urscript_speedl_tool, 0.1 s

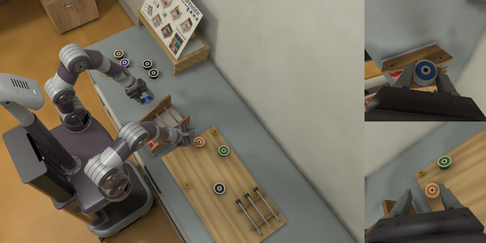R 96 1424 608, 67 68 29, 22 20 -96, 69. L -145 1372 787, 47 88 -6, 85 -43 31, 55. Base. Camera 1548, 2 90 43, 100 -2 0

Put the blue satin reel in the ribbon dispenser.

speedl(in_tool([-0.032, 0.024, 0.134, 0.07, 0.38, -0.67]), a=5) # right
rq_move(68) # right
speedl(in_tool([-0.244, 0.055, 0.134, 0.22, -0.61, -0.77]), a=5) # left
rq_move(131) # left
set_base([0.000, 0.000, 0.00])
